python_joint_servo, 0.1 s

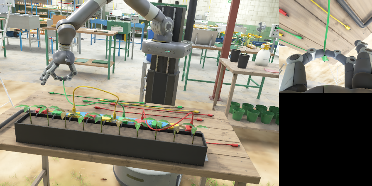R joints 30 55 3 75 -27 55 5, 649 -345 152, 0 -13 -99, 78 -63 8, 0, tips 0 -15 157, 30 99 175, 0 8 159, -30 99 175. Torso joints 875. Base. Camera 1640 534 572, -87 -36 -34, -41 91 9
arm.servo_j([0.519, 0.960, 0.058, 1.314, -0.478, 0.956, 0.092])
arm.gripper.move(0.000)
arm.move_thumb(0.000, -0.015, 0.157)
arm.move_index(0.030, 0.099, 0.175)
arm.move_middle(0.000, 0.008, 0.159)
arm.move_ring(-0.030, 0.099, 0.175)
torso.move(0.875)
base.move(0.000, 0.000, 0.000)

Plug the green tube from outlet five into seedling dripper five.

arm.servo_j([0.493, 0.908, 0.070, 1.378, -0.395, 0.943, 0.229])
arm.move_thumb(0.000, -0.007, 0.153)
arm.move_index(0.030, 0.095, 0.176)
arm.move_middle(0.000, -0.005, 0.152)
arm.move_ring(-0.030, 0.097, 0.175)
